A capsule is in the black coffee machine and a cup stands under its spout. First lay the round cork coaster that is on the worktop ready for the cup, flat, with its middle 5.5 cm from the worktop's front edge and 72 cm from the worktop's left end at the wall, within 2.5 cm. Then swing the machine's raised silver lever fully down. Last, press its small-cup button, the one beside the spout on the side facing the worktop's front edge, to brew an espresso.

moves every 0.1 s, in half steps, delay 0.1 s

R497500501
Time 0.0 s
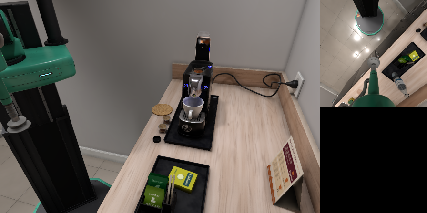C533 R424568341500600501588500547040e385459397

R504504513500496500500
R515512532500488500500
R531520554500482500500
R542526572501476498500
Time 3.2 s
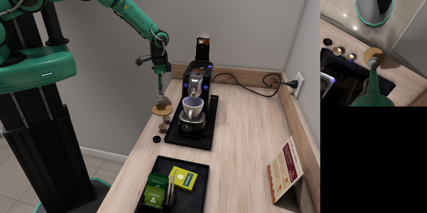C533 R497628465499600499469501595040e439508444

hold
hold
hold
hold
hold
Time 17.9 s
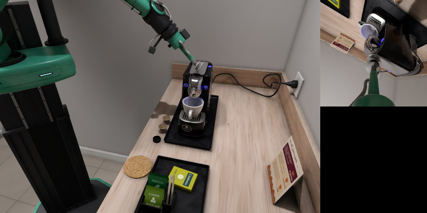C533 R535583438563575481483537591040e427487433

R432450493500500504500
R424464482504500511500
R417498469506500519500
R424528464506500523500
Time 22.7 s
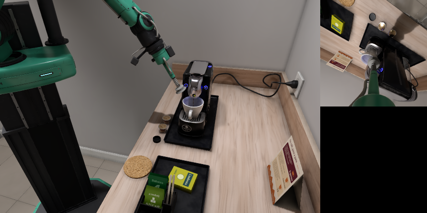C533 R517599429548587485476529593040e426485428

hold
hold
hold
R481484497
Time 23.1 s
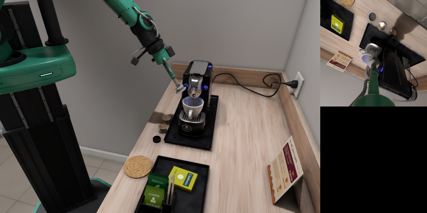C533 R517598429548587485476529593040e426485428

R464466495
R448450496
R439444496
R437442495
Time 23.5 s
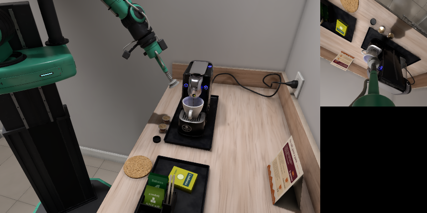C533 R509590429548586486476529593040e419478428

R437446495
R449456495
R464468495
R481482497
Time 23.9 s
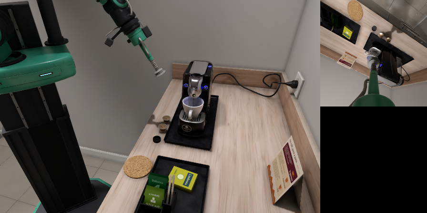C533 R496579428548586485476529593040e404467425

hold
hold
hold
hold
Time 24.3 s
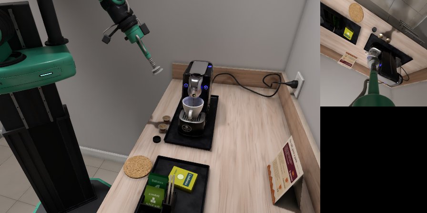C533 R496578428548587485476529593040e403467425

hold
hold
hold
hold
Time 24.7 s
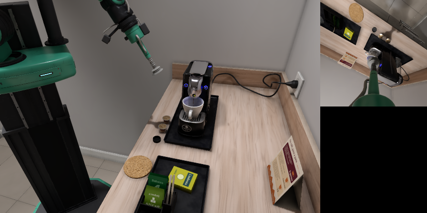C533 R496578428548587485476529593040e403467425

hold
hold
hold
hold
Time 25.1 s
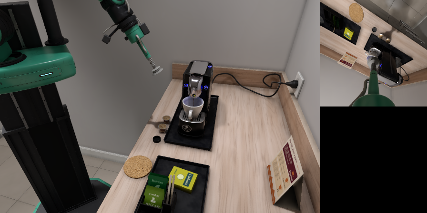C533 R496578428548587485476529593040e403467425

hold
hold
hold
hold
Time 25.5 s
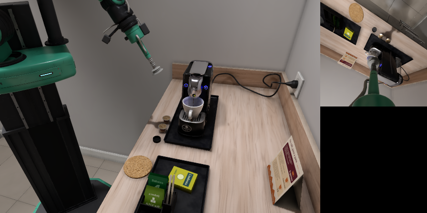C533 R496578428548587485476529593040e403467425

hold
hold
hold
hold
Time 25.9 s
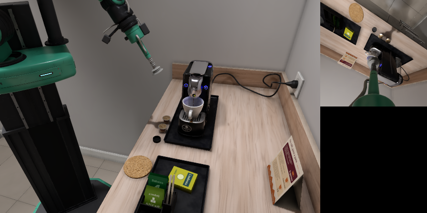C533 R496578428548587485476529593040e403467425

hold
hold
hold
hold
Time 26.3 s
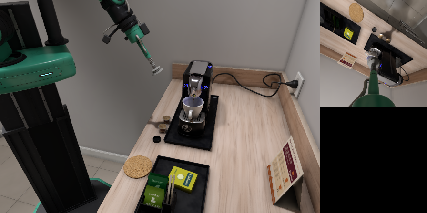C533 R496578428548587485476529593040e403467425

hold
hold
hold
hold
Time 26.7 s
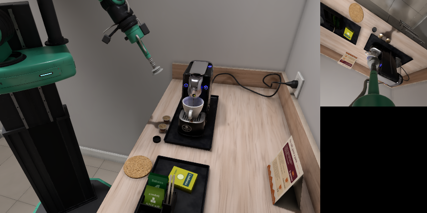C533 R496578428548587485476529593040e403467425

hold
hold
hold
hold
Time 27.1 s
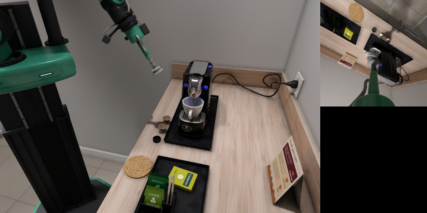C533 R496578428548587485476529593040e403467425

hold
hold
hold
hold
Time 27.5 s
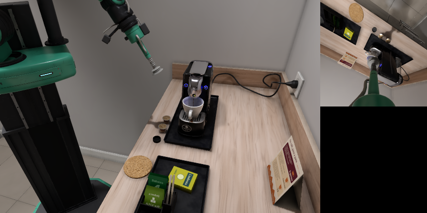C533 R496578428548587485476529593040e403467425

done
